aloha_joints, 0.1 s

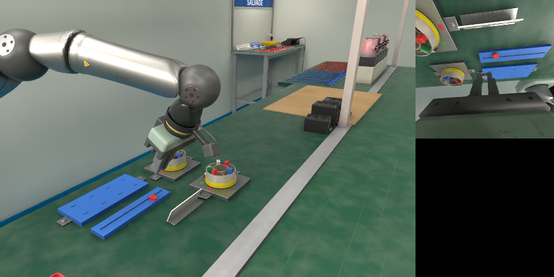R joints 39 55 -39 58 43 107 19, 412 -442 79, 2 53 -85, -100 2 -1, 12. Torso joints 332. Base. Camera -23 -879 386, 76 53 -37, 57 -82 -1
[0.682, 0.952, -0.681, 1.005, 0.745, 1.866, 0.340, 0.11, 0.332, 0.000, 0.000, 0.000]

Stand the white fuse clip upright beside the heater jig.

[0.570, 0.848, -0.739, 1.181, 0.692, 1.677, 0.272, 0.08, 0.332, 0.000, 0.000, 0.000]
